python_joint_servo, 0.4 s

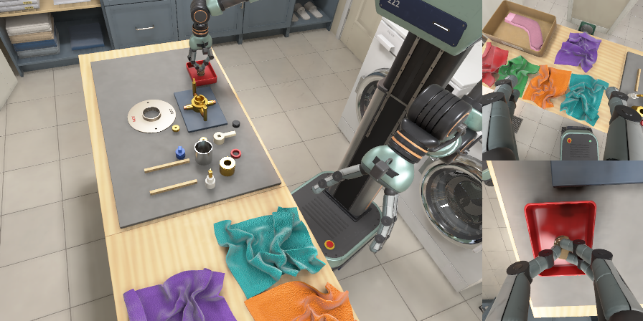R joints 1 50 51 56 -67 -14, 338 -652 60, 1 0 -100, 96 -29 1, 0, tips 0 -10 144, 12 4 145, -12 10 145. L joints 24 0 113 0 -102 90, 603 238 379, 58 0 -82, 0 -100 0, 126, tips 0 75 145, 12 -74 147, -12 -74 147. Torso joints 891. Base. Camera 994 346 933, -43 -46 -78, -78 62 7
right.servo_j([0.026, 0.866, 0.889, 0.974, -1.165, -0.253])
right.gripper.move(0.000)
right.move_thumb(0.000, -0.010, 0.144)
right.move_index(0.012, 0.004, 0.145)
right.move_middle(-0.012, 0.010, 0.145)
left.servo_j([0.420, 0.005, 1.972, 0.004, -1.773, 1.573])
left.gripper.move(0.126)
left.move_thumb(0.000, 0.075, 0.145)
left.move_index(0.012, -0.074, 0.147)
left.move_middle(-0.012, -0.074, 0.147)
torso.move(0.891)
base.move(0.000, 0.000, 0.000)

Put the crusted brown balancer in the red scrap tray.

right.servo_j([0.031, 0.863, 0.882, 0.972, -1.164, -0.257])
right.gripper.move(0.007)
right.move_thumb(0.000, -0.014, 0.144)
right.move_index(0.012, 0.008, 0.145)
right.move_middle(-0.012, 0.014, 0.145)
left.servo_j([0.421, 0.004, 1.972, 0.002, -1.774, 1.572])
